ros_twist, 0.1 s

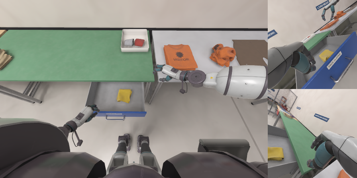R 515 -185 944, 32 35 -88, 59 65 47, 50, tips 22 23 153, 30 93 154, 6 94 154. L 265 280 835, 33 -15 -93, -86 37 -36, 1, tips 22 -46 154, 30 -68 155, 6 -68 155. Base. Head 0 63. Camera 112 0 1513, 45 0 -89, 0 -100 0

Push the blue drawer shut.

right_twist: {linear: {x: 0.000, y: 0.000, z: 0.000}, angular: {x: 0.00, y: 0.00, z: 0.00}}
right_gripper: {position: 0.050}
right_thumb: {thumb_x: 0.000, thumb_y: 0.000, thumb_z: 0.000}
right_index: {index_x: 0.000, index_y: 0.000, index_z: 0.000}
right_middle: {middle_x: 0.000, middle_y: 0.000, middle_z: 0.000}
left_twist: {linear: {x: -0.089, y: 0.033, z: -0.074}, angular: {x: -0.05, y: -0.12, z: -0.06}}
left_gripper: {position: 0.000}
left_thumb: {thumb_x: 0.000, thumb_y: 0.000, thumb_z: 0.000}
left_index: {index_x: 0.000, index_y: -0.014, index_z: 0.000}
left_middle: {middle_x: 0.000, middle_y: -0.023, middle_z: 0.000}
cmd_vel: {linear: {x: 0.000, y: 0.000}, angular: {z: 0.00}}
head: {pan: 0.00, tilt: 0.00}
